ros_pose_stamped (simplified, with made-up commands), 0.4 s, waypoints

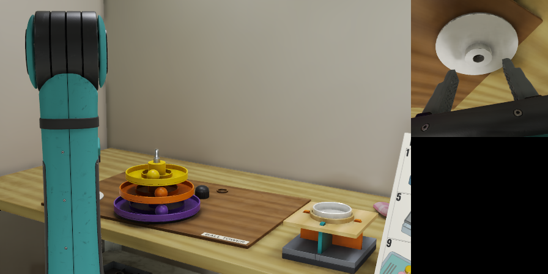R 363 599 58, 20 39 -90, -89 45 -1, 63. Camera -343 -861 507, 59 78 -21, 80 -61 1
pose: {position: {x: 0.3630, y: 0.5994, z: 0.0585}, orientation: {x: -0.513, y: 0.828, z: 0.116, w: 0.192}}
gripper: {position: 0.0625}

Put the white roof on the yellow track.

pose: {position: {x: 0.3672, y: 0.6081, z: 0.0279}, orientation: {x: -0.513, y: 0.828, z: 0.116, w: 0.193}}
